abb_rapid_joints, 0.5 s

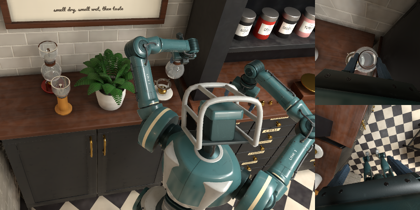R joints 117 7 -90 81 116 -97 76, 415 38 278, 0 0 -100, 0 -100 0, 110. L joints -32 135 25 98 -86 67 87, 522 421 220, 32 40 -86, 78 -62 0, 50. Torso joints 454. Base. Camera -652 -120 1315, 59 30 -75, 58 -80 14
T_ROB_R: MoveAbsJ [117.2,6.8,-90.1,81.2,116.4,-97.0,76.2], vmax, fine, tool0;
T_ROB_R: g_MoveTo 110.0;
T_ROB_L: MoveAbsJ [-32.1,135.1,25.0,97.9,-86.4,67.5,87.4], vmax, fine, tool0;
T_ROB_L: g_MoveTo 49.8;
Set_torso [453.6];
Set_base [0.0,0.0,0.0];

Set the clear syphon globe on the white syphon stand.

T_ROB_R: MoveAbsJ [117.3,6.8,-90.0,81.2,116.4,-97.0,76.2], vmax, fine, tool0;
T_ROB_L: MoveAbsJ [-30.5,133.5,28.6,107.4,-88.7,71.8,96.3], vmax, fine, tool0;
T_ROB_L: g_MoveTo 39.0;
Set_base [-0.3,0.0,0.0];
